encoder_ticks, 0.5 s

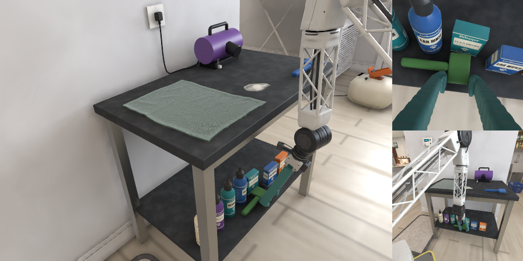R joints -20 51 135 -12 -28 -14, 721 288 290, 30 21 -93, 70 -71 7, 54. Torso joints 158. Camera -186 582 1202, 86 1 -51, -3 -100 -7
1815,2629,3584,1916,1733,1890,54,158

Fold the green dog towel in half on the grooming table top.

1814,2629,3585,1917,1733,1889,75,158
